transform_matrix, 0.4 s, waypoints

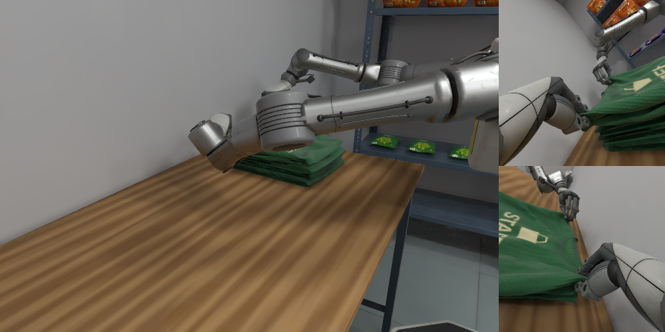R 823 -179 119, 6 11 -99, 43 89 13, 0, tips 18 44 133, 25 60 136, 6 60 135, -11 54 132. L 804 122 113, 32 -62 -72, -33 64 -70, 0, tips 17 -39 135, 26 -54 136, 6 -53 137, -11 -51 132. Base. Camera 69 1051 475, 54 -76 -36, -82 -57 0
right matrix: -0.902 0.429 0.056 0.823 0.433 0.894 0.114 -0.179 -0.002 0.127 -0.992 0.119; gripper: 0.000; thumb: 0.018 0.044 0.133; index: 0.025 0.060 0.136; middle: 0.006 0.060 0.135; ring: -0.011 0.054 0.132
left matrix: -0.887 -0.333 0.320 0.804 -0.462 0.636 -0.618 0.122 0.003 -0.696 -0.718 0.113; gripper: 0.000; thumb: 0.017 -0.039 0.135; index: 0.026 -0.054 0.136; middle: 0.006 -0.053 0.137; ring: -0.011 -0.051 0.132
base: 0.000 0.000 0.000

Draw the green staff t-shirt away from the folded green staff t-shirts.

right matrix: -0.906 0.416 0.076 0.817 0.422 0.889 0.176 -0.179 0.006 0.192 -0.981 0.145; thumb: 0.019 0.059 0.127; index: 0.023 0.049 0.132; middle: 0.006 0.055 0.133
left matrix: -0.897 -0.325 0.300 0.799 -0.442 0.653 -0.615 0.120 0.004 -0.684 -0.729 0.141; thumb: 0.020 -0.062 0.127; index: 0.022 -0.042 0.131; middle: 0.006 -0.045 0.132
